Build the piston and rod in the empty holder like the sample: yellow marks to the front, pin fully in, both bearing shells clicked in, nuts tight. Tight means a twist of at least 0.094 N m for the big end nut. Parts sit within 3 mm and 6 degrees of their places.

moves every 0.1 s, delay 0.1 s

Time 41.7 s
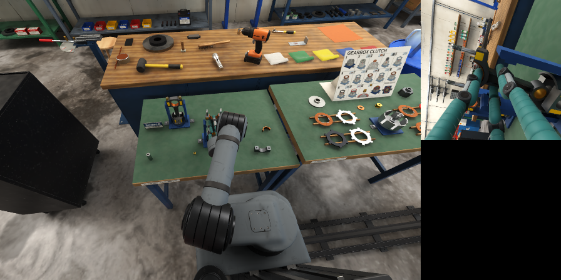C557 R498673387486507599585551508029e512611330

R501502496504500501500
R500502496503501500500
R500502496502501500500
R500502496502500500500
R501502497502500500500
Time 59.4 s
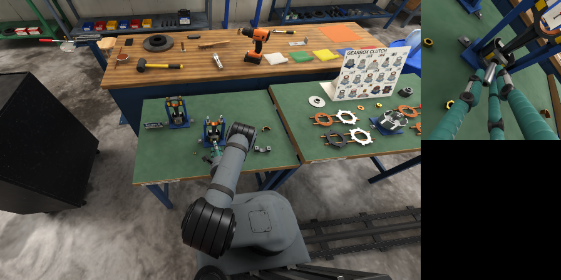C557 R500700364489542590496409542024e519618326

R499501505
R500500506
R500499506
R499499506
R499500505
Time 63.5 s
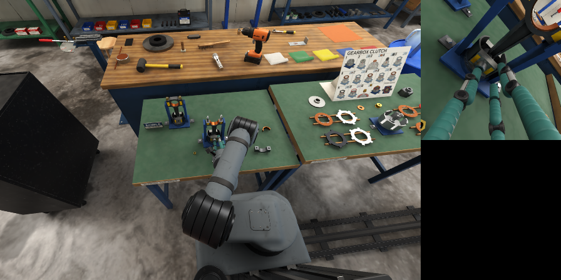C557 R505700374490541591498409541036e522616330

R500500501
R499499504
R499499507
R499499508
R500499507
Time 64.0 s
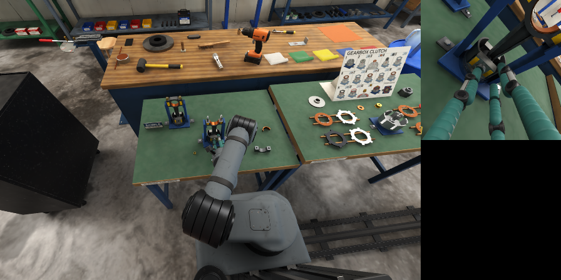C557 R504700377490541591498409541036e521615331

R500500507
R499500506
hold
hold
R500500499
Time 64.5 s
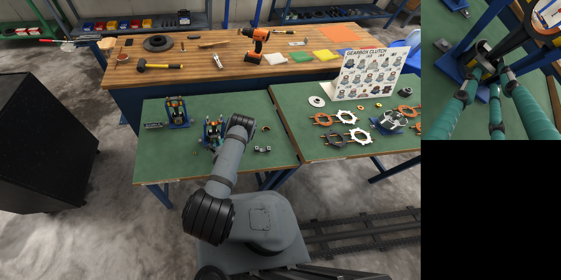C557 R504700378490542590497409542036e520614332

R501499494
R501500490
R501500489
hold
hold
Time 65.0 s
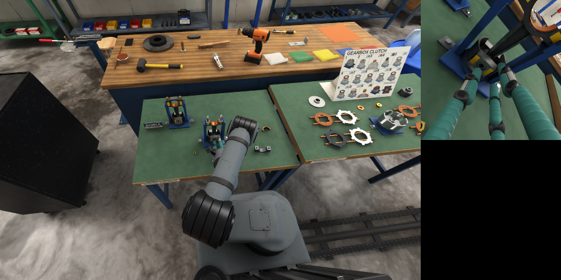C557 R505699374490541591498409541036e522615330

R500501500
hold
hold
hold
R503498490498500499500
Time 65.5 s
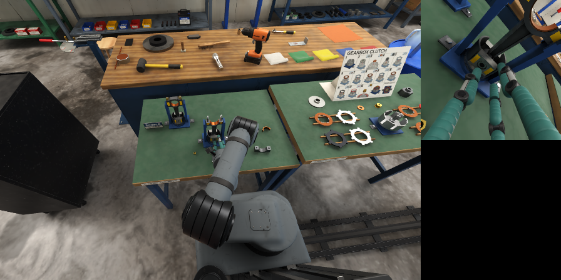C557 R505700374490541591498409541036e522616330

R508496481494501498500
R517495480487502497500
R524497484480503496540
R525498489477503496540
R525498492476502496540
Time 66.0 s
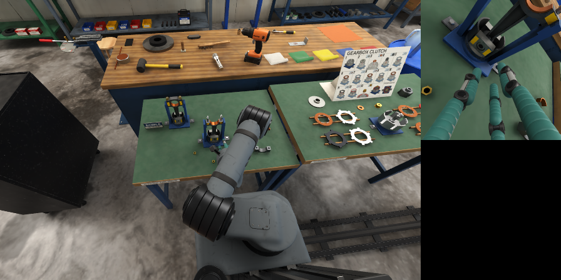C557 R514698365497564577494423564040e530598331

R524499495477500496540e489438489
R523499497479499496540
R523497498480499495540e484458491
R526499503480499495540
R534500508480499496540
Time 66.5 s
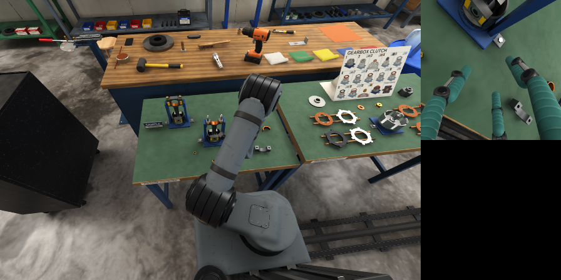C557 R527697365503588547487454588082e525573330

R542500510480501496534
R551500514481504497500
R554501517481507499500
R550502516484508501500
R542503513488508503500e538503531
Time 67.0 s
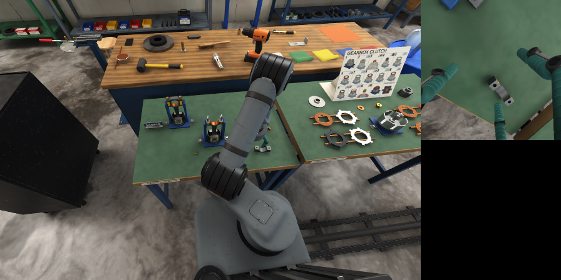C557 R553697372509599514493487599116e538569345

R537503509490508504500
R531502505492507506500
R523502504495505507500
R512502502
R503500501500501501500
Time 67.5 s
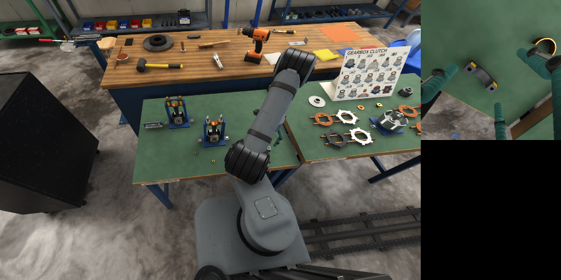C557 R567699376500600500504500600116e553572352

R498499499
hold
hold
hold
R500500500
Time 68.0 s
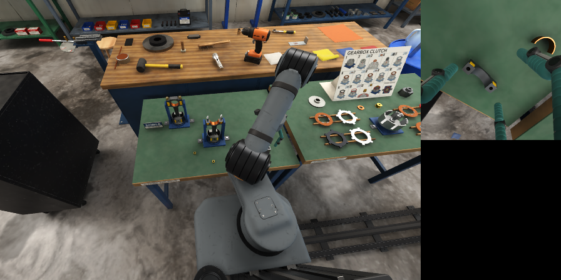C557 R567698376500600500504500600116e553572352

R500500500
hold
hold
R499513501500499501500
R498525502500498501500
R499528502500498500500
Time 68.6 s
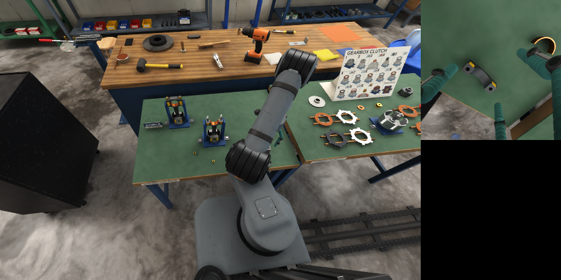C557 R567702376500600500503500600116e555577355

R500522501
R500512500
R500503500501500500500
hold
R500500500500500500480
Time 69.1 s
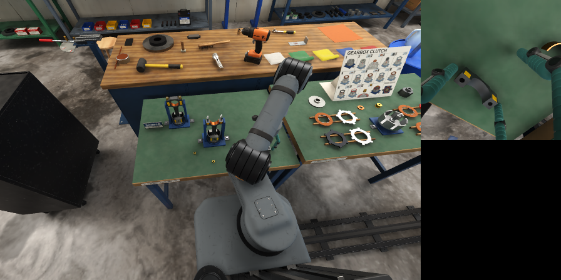C557 R567710377500600500501500600116e556581357

hold
hold
hold
hold
hold
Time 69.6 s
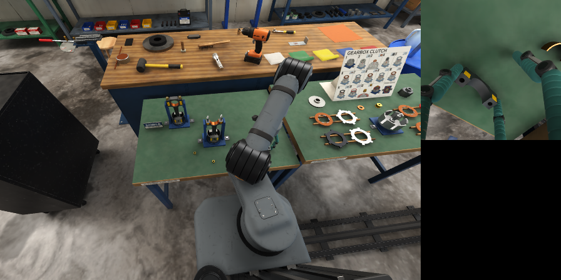C557 R567710377500600500501500600101e556581357

hold
R500500500500500500506
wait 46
R499499500
hold
hold
R500500500
hold
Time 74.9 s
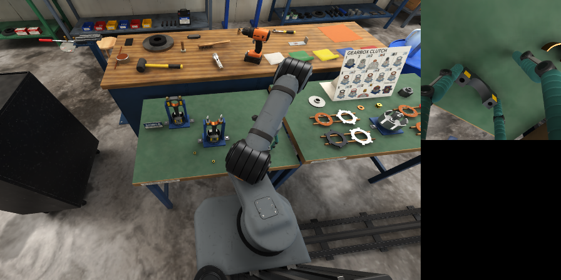C557 R567710377500600500501500600100e556581357

R500498500
R499488501501499499500
R498478502503496498500
R496477505508490494500
R494482509512484490500
R490488514516481489500
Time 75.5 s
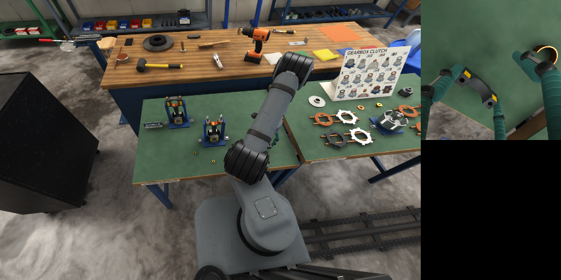C557 R565702378506599510490491599100e549573352

R488493519519481491500
R488496521522485497500
R488499520524489502500
R488501518525493509500
R489501516526496514500
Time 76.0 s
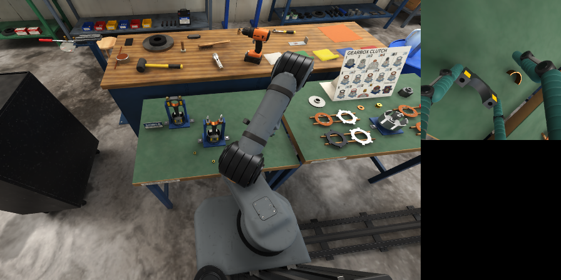C557 R559699388505587549464456582100e556578349

R491501512527499518500
R494501508527501520500
R497501504522502517500
R499502501516501513500
R499507499509501507500
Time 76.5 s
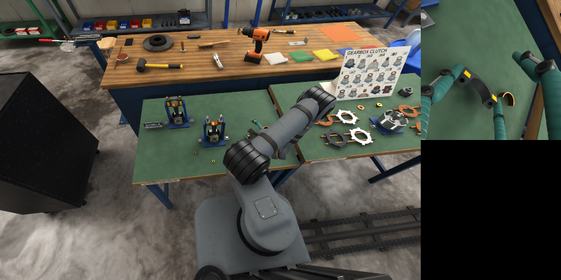C557 R554700393483555582485417553100e581604341

R501512497
R501513494501500500500
R502510492
R501509493
hold
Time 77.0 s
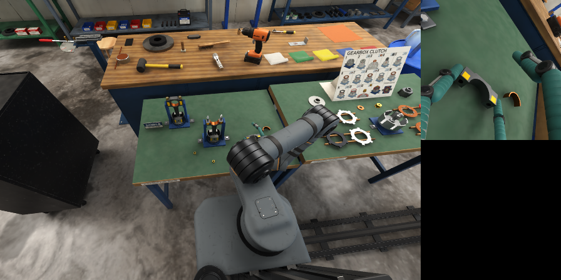C557 R555704391481548586490412547101e586613337

hold
R500505500498500499500
hold
hold
R500501501500500500500
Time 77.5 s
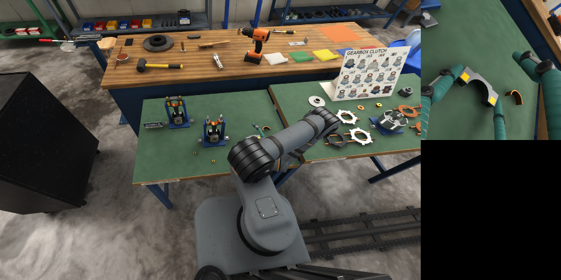C557 R555704391481549585490413547101e587613337

hold
hold
hold
hold
R500500500500500500512
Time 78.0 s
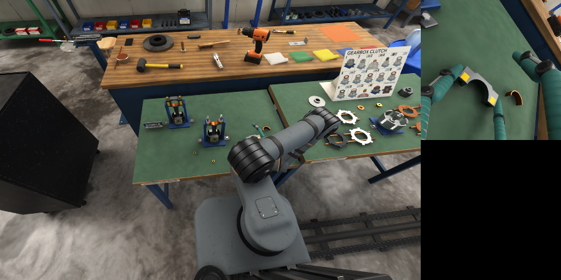C557 R555704391481548585490412547101e587613337

hold
hold
hold
R500498500499500500500
R500490500498500499500
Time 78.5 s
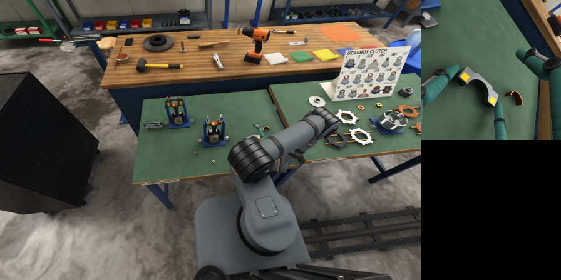C557 R555704391481549585490413548113e587612337

R500482500498499497500
R501483500496497492500
R502489501493495486460
R502492504490491478460
R503493506486488471460
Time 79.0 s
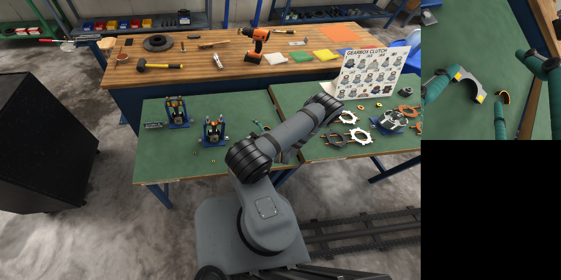C557 R556697391486561578468422554105e578594341

R504494506484487468460
R507496507483487467460
R510498508482487468460
R511498510481486471460
R513499512480485475460
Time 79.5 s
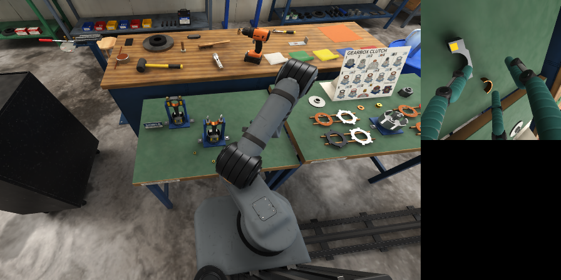C557 R560695395511583555421474555061e550575349

R516501514481485480462
R519503517482485488500
R521504518484485494500
R517504516489489499500
R511504509495493502500
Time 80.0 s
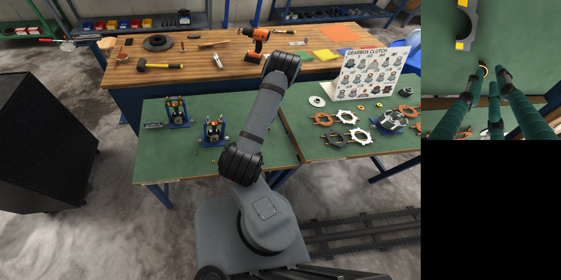C557 R569696403517593533406505534023e546575354

R508503506498496502500
R509503506498497502500
R508503507498496503500
R508503507498496503500
R509503505498497503500
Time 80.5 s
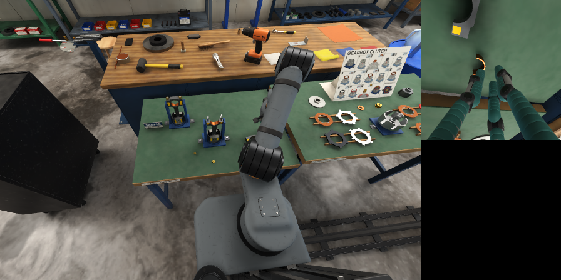C557 R575698407511595530404503527023e558575360

R507502505499497503500
R504501503501498503500
R501501499501498503500
R501502499501498502500e516507485
R501502501501498502500e514509486
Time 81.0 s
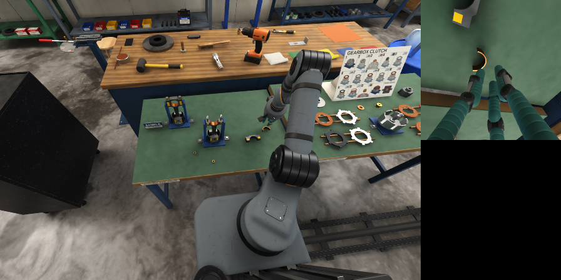C557 R578699408506595529403499523023e569577357

R501501501501498503500
R498500501
R498500501
hold
hold
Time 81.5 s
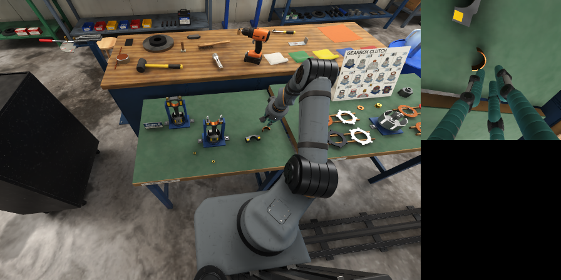C557 R578699409503595530402497522023e572580354

R498512496
R497523493500501501500
R497526496
R499521500
R500512501
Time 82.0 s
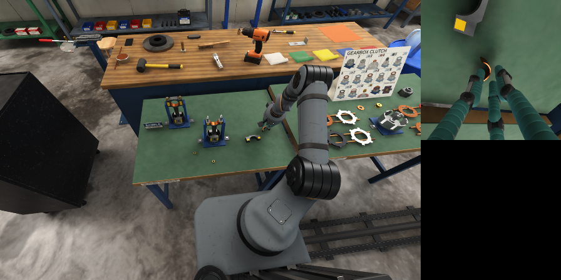C557 R577709407503595530403496522023e572587356

hold
hold
R499499500500500500477
hold
hold
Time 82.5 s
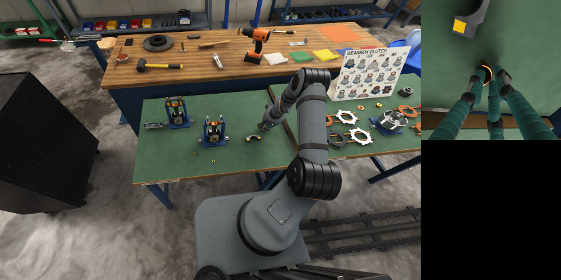C557 R577710407503595530403496522014e572588356

R501500500
hold
hold
hold
hold
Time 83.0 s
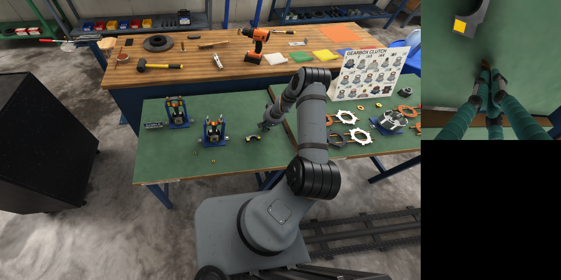C557 R577709407503595530403496522005e572587356

hold
hold
R498491499500500500500
R495479495499500501500
R490474488497501501500
R486475480495502501500
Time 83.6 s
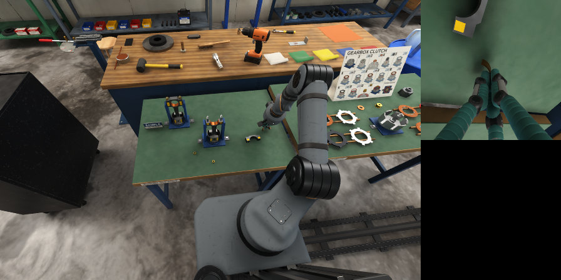C557 R576703405502596529403495523004e571580354

R482481472492503502500
R478488465489503502500
R476498459487502502500
R476506458485502502500
R481511466487502502500
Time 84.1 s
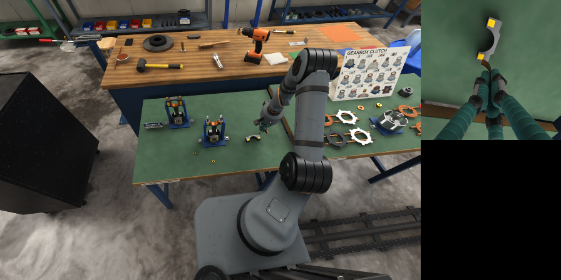C557 R565696388501599512404497528004e563570353

R487513477490501501500
R494509488494501501500
R498503496
R500500499
hold
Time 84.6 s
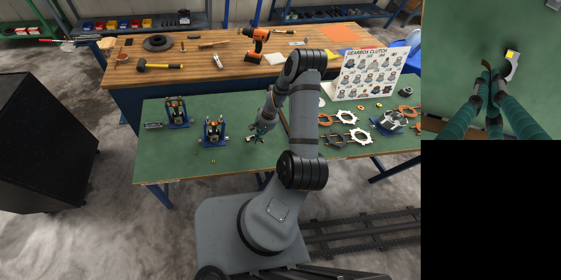C557 R561700379499600500405499530004e561573355

R499501501
R495507506500499500500
R491512510
R493515509500499499500
R497515505
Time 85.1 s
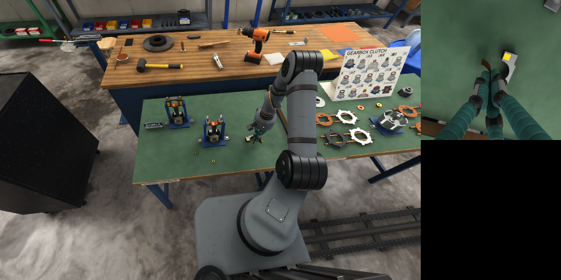C557 R558704382499600499404500529004e559577358

R499513501
R500511500501500500510
R500507500501500500509
hold
hold
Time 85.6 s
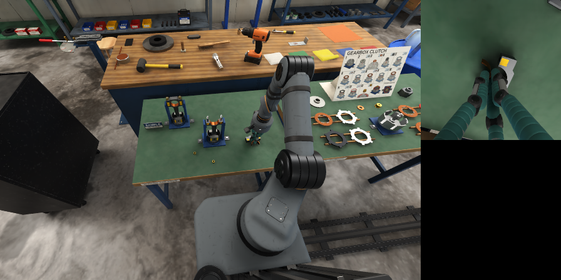C557 R558710382500600500404500529013e558581360

R500498499
R500488499
R500479498
R501482492
R503493484499501500494
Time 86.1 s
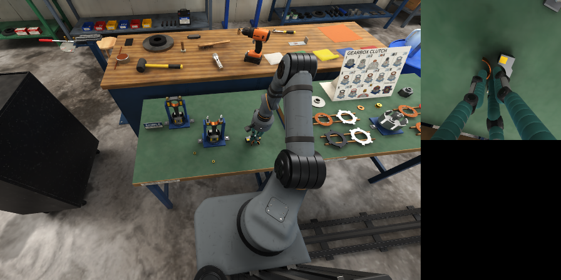C557 R558704382500600501404500529015e558575357

R504503483
R503510486
R501517492
R500520499
R499514507
